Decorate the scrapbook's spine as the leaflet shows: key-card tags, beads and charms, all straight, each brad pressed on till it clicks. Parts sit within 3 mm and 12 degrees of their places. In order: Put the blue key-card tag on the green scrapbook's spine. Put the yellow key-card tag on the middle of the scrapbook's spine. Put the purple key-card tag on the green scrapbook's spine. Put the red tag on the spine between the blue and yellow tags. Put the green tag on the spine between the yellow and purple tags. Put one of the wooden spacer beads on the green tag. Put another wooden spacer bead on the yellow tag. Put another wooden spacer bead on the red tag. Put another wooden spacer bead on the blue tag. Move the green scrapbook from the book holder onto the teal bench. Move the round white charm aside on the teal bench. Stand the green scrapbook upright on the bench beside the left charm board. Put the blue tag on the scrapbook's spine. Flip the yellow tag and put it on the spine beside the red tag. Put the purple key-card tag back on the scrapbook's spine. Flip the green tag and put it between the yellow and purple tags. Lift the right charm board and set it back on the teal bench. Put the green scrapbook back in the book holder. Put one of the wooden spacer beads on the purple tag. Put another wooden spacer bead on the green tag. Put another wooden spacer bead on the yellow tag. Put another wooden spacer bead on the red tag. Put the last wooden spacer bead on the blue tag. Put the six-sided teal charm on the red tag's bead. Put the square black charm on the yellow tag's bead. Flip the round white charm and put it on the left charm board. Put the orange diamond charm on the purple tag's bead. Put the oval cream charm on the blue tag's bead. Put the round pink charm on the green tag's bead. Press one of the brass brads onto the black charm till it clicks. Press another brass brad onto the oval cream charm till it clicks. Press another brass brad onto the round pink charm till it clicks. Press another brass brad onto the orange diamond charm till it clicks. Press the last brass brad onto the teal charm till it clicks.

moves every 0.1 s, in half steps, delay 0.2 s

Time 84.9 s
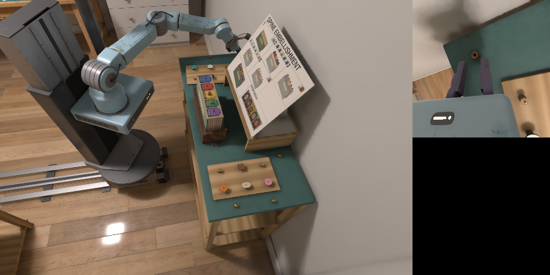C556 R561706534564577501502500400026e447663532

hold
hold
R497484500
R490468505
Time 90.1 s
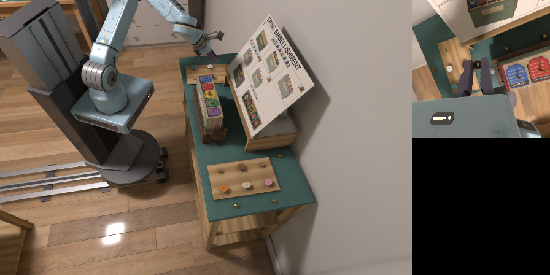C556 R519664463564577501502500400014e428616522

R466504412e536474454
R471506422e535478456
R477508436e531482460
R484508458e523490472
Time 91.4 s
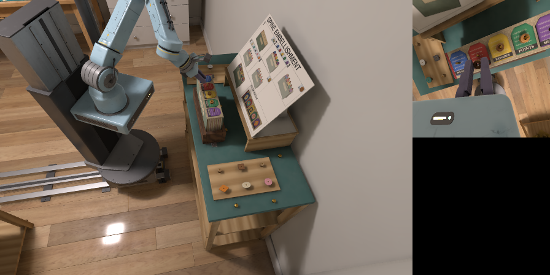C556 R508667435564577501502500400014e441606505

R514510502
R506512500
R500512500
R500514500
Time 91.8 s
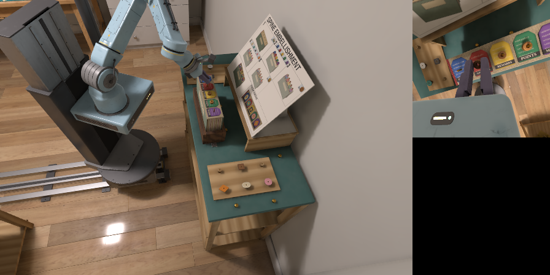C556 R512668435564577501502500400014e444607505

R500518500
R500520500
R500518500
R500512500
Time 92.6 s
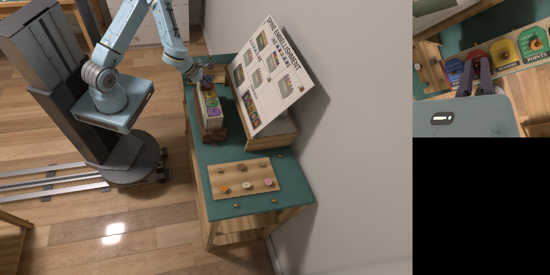C556 R512674435564577501502500400014e446610505

R500500500500500500507
hold
hold
R499496499
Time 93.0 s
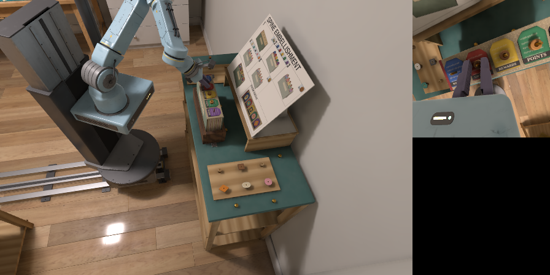C556 R512674435564577501502500400021e446610505

R500482497
R500468500
R501462523
R501464552501498501500e453498533
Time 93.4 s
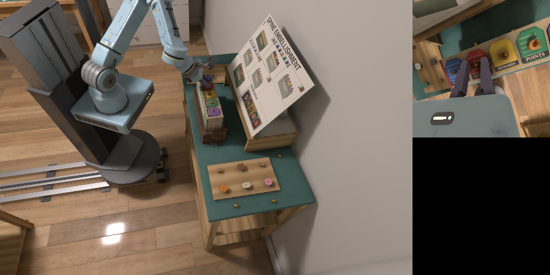C556 R512672435564577501502500400021e446609505

R501476579501496501500e444510549
R502490596499496501505e437518557
R502498602499496501500e437522557
R502500602500496503500e440524551
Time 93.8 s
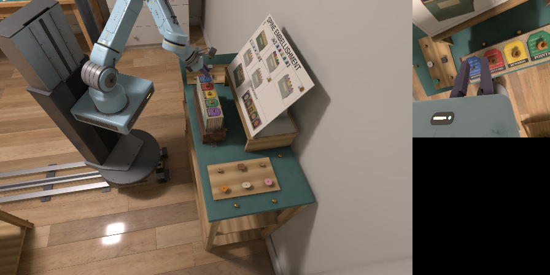C556 R512665445564577503504501400021e436609511

R502500605500496503500e440526545
R502500602500494503500e445524539
R500504603500494503500e449526535
R502510602500494503500e453526533
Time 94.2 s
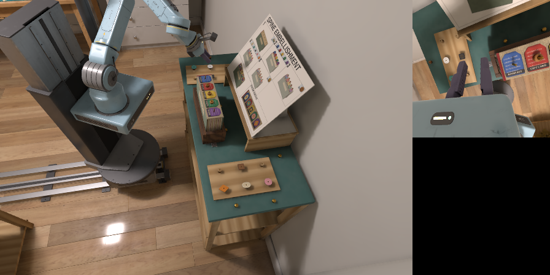C556 R512665468562578504506500400026e423614523

R502520602501494501500e459530530
R502528599501494501500e463532529
R502536596500494503500e470536527
R501544591500494503500e476540527
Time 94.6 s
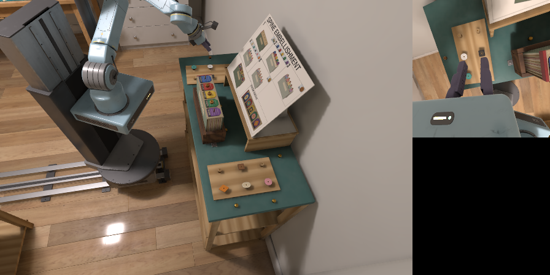C556 R513667490560579507511500401026e413620530

R501556585500494503500
R499566578499496501500
R499576572499496501500
R501578564500494503500
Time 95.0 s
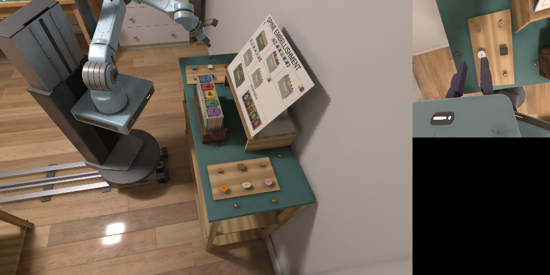C556 R513677510558581509515500401026e407629536

R501578558e500554521
R501578555501496501500e497558521
R499566548
R500552535e499524507
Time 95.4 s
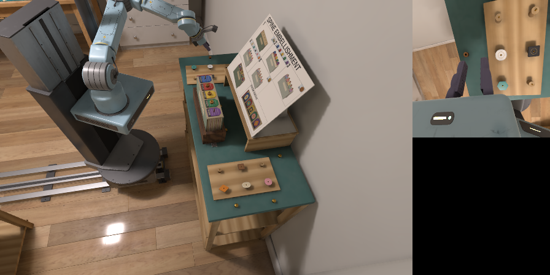C556 R513694525557582510518500402026e406640541

R500536527500498500500e501506501
R501524517e504496498
R499510507
hold
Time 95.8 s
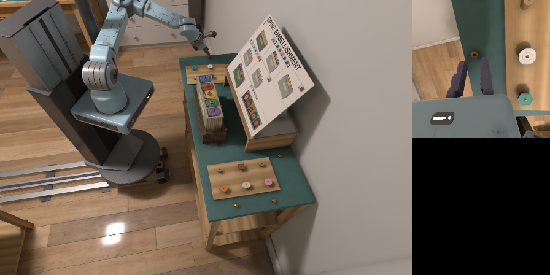C556 R513706534556582511519500402026e406647543

R500500500
hold
R503502500
R510514501
R519526503
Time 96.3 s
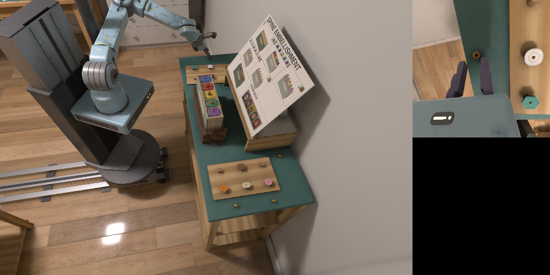C556 R513707535556582512520501402026e406646543

R520530505
R513526506
R505516507
R499508507
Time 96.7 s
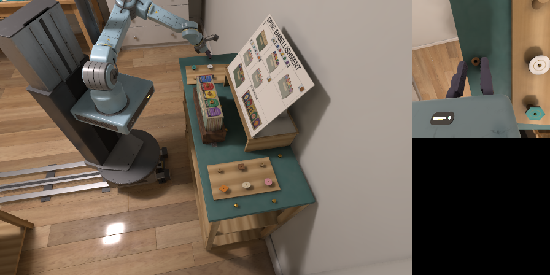C556 R516712535556582512520500402026e410649543

hold
hold
R500500500500500500486
hold
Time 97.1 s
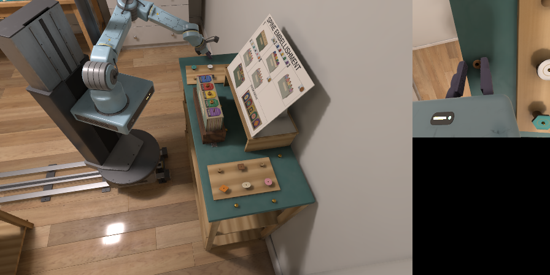C556 R517714537556582512520500402026e410651543

hold
hold
R500500500500500500495
R500500500500500500495
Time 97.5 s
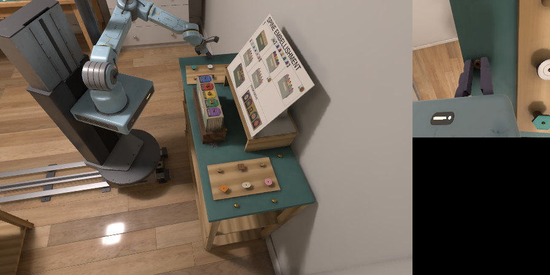C556 R517714537556582512520500402015e410651543

R500496500
R500482497
R500466492
R498446479e497466492
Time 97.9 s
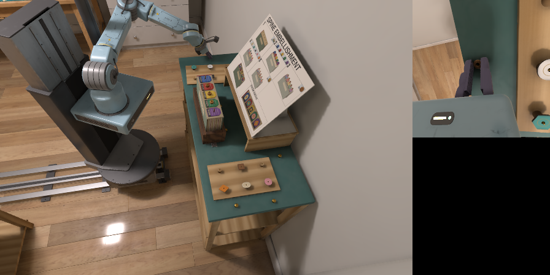C556 R517714537556582512520500402014e410651543

R496428463e495454487
R494418454e495442482
R495412449e496436478
R495410446e496436475
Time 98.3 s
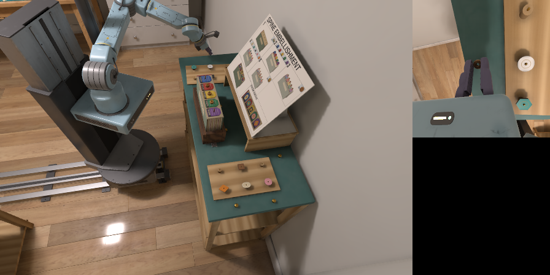C556 R516702532556582512520501402014e409643541

R493414442e497440473
R491420435
R491426427
R491436418
